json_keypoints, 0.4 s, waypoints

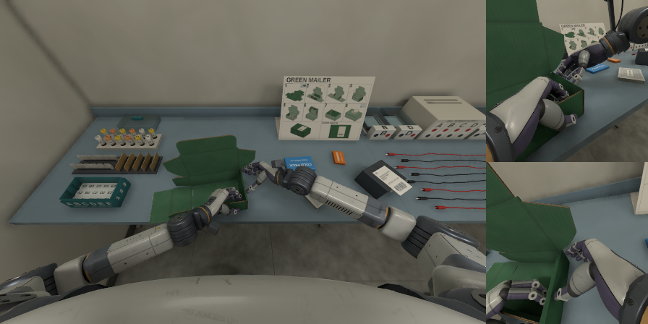R 485 -17 65, -12 78 -62, 99 6 -11, 85, tips 10 -4 124, 21 94 126, 4 97 125, -12 94 122, -27 94 107. L 396 19 37, 17 -63 -76, -93 15 -33, 27, tips 17 -24 125, 20 -64 124, 4 -67 125, -12 -63 122, -28 -64 109. Base. Head 0 52. Camera 123 0 637, 62 0 -79, 0 -100 0
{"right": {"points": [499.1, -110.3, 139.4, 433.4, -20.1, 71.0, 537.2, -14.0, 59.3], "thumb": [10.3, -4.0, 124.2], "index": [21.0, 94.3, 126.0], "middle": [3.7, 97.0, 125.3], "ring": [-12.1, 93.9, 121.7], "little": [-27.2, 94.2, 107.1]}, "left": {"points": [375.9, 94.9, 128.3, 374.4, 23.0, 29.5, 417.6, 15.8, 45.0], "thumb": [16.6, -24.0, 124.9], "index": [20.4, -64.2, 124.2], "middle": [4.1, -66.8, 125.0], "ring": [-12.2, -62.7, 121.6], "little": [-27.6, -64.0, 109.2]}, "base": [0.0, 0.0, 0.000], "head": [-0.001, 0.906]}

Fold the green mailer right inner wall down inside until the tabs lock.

{"right": {"points": [486.0, -109.6, 138.8, 444.0, -17.2, 67.9, 504.9, -15.0, 61.2], "thumb": [16.0, 27.8, 123.5], "index": [20.5, 79.8, 125.8], "middle": [4.3, 86.1, 125.3], "ring": [-12.1, 88.8, 121.7], "little": [-27.8, 90.9, 108.9]}, "left": {"points": [375.7, 92.5, 122.5, 374.9, 19.5, 24.6, 417.1, 12.7, 39.9], "thumb": [15.1, -27.9, 124.0], "index": [21.2, -67.1, 124.7], "middle": [4.1, -66.4, 125.0], "ring": [-12.2, -62.6, 121.6], "little": [-27.2, -64.1, 109.3]}, "base": [0.0, 0.1, 0.000], "head": [-0.003, 0.907]}
